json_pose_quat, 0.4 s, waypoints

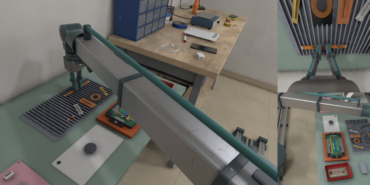R 946 -347 23, 0 0 -100, -1 100 0, 12. Camera 403 129 509, 37 -72 -58, -85 -51 10
{"arm": {"position": [0.946, -0.347, 0.023], "rotation": [0.002, -0.003, 1.000, -0.001], "gripper": 0.012}}

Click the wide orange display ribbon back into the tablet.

{"arm": {"position": [0.946, -0.348, 0.021], "rotation": [0.001, -0.003, 1.000, -0.001], "gripper": 0.007}}
